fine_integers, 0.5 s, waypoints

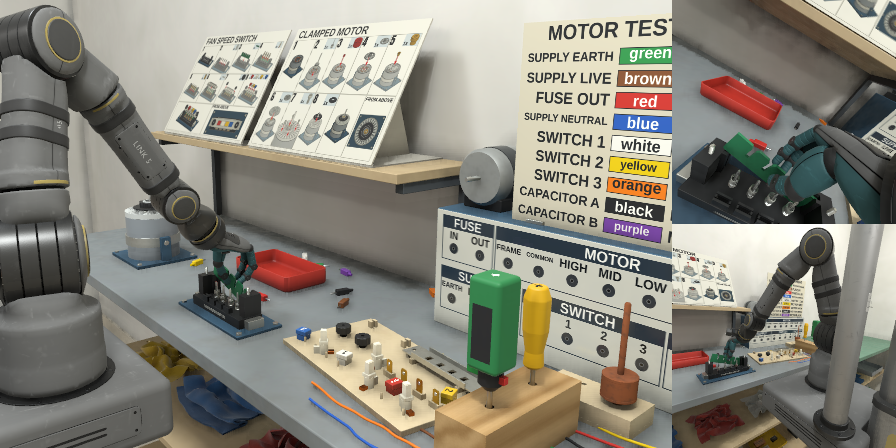R 431 189 71, 11 28 -95, 99 -16 6, 10, tips 13 28 104, 20 51 105, 5 51 105. Base. Camera -135 -810 442, 61 76 -23, 78 -63 0
43092,18911,7077,-22537,-19381,-3975,1017,1275,2827,10384,1997,5109,10511,500,5100,10486,0,0,0

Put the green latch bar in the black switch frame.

43109,18992,7443,-22349,-19212,-4259,849,1281,2964,10387,1998,4913,10510,499,4897,10484,1,19,1
